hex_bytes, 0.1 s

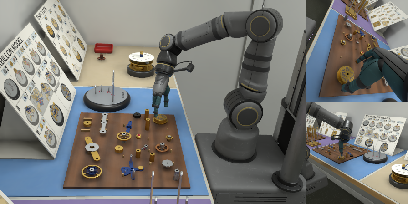R 62 571 1010, 7 100 -4, -45 0 -89, 46, tips 13 -1 105, 13 78 106, 5 37 62. Base. Camera 1477, 3 47 88, 100 -6 0

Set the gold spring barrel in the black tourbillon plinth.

7F78028638008008007FC800800800800800800800800800800800800
